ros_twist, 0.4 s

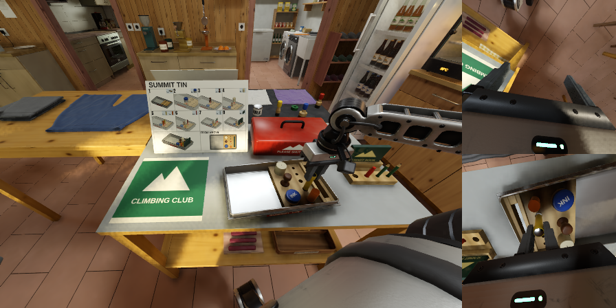R 288 -389 95, 0 0 -100, 29 96 0, 19. L 320 340 188, 0 0 -100, 0 100 0, 110. Base. Head -24 43. Camera 115 -34 471, 67 -30 -68, -41 -91 0

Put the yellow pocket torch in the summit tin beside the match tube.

right_twist: {linear: {x: 0.000, y: 0.000, z: -0.050}, angular: {x: 0.00, y: 0.00, z: 0.00}}
right_gripper: {position: 0.000}
left_twist: {linear: {x: 0.000, y: 0.000, z: 0.000}, angular: {x: 0.00, y: 0.00, z: 0.00}}
left_gripper: {position: 0.110}
cmd_vel: {linear: {x: 0.000, y: 0.000}, angular: {z: 0.000}}
head: {pan: 0.00, tilt: 0.00}
